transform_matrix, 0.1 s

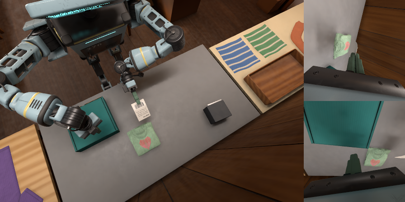R 583 -229 180, 16 9 -98, -35 94 3, 0. L 538 23 167, 90 -3 -43, 43 0 90, 0. Base. Camera 806 -62 956, -28 18 -94, 49 87 2
right matrix: -0.924 -0.350 0.156 0.583 -0.340 0.936 0.088 -0.229 -0.177 0.028 -0.984 0.180; gripper: 0.000
left matrix: 0.031 0.428 0.903 0.538 0.999 -0.005 -0.033 0.023 -0.010 0.904 -0.428 0.167; gripper: 0.000
base: 0.000 0.000 0.000

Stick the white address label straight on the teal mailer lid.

right matrix: -0.924 -0.350 0.157 0.582 -0.340 0.936 0.090 -0.230 -0.178 0.029 -0.984 0.180; gripper: 0.002
left matrix: 0.031 0.427 0.904 0.537 0.999 -0.006 -0.032 0.022 -0.008 0.904 -0.427 0.167; gripper: 0.005
base: -0.008 -0.024 0.000
